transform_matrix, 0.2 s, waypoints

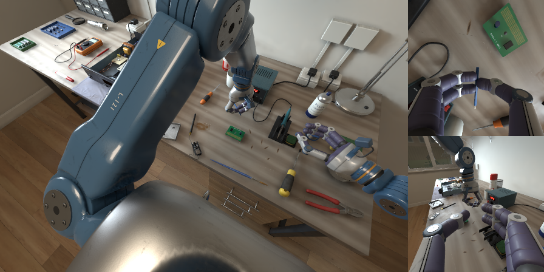R 517 -84 180, 41 89 -17, 91 -42 -1, 21, tips 0 -20 145, 12 18 147, -12 18 147. L 605 151 44, 7 -5 -100, -76 65 -9, 0, tips 0 9 129, 12 -7 130, -12 -7 130. Camera 136 35 607, 44 27 -86, 51 -86 -1
right matrix: 0.077 0.907 0.414 0.517 0.153 -0.421 0.894 -0.084 0.985 -0.005 -0.171 0.180; gripper: 0.021; thumb: 0.000 -0.020 0.145; index: 0.012 0.018 0.147; middle: -0.012 0.018 0.147
left matrix: -0.648 -0.758 0.074 0.605 -0.762 0.646 -0.052 0.151 -0.008 -0.090 -0.996 0.044; gripper: 0.000; thumb: 0.000 0.009 0.129; index: 0.012 -0.007 0.130; middle: -0.012 -0.007 0.130

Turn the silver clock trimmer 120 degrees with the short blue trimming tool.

right matrix: 0.077 0.907 0.413 0.517 0.153 -0.420 0.894 -0.083 0.985 -0.005 -0.171 0.180; thumb: 0.000 -0.020 0.146
left matrix: -0.428 -0.883 0.191 0.625 -0.904 0.414 -0.109 0.175 0.017 -0.219 -0.975 0.066; thumb: 0.000 -0.003 0.121; index: 0.012 0.003 0.124; middle: -0.012 0.002 0.125
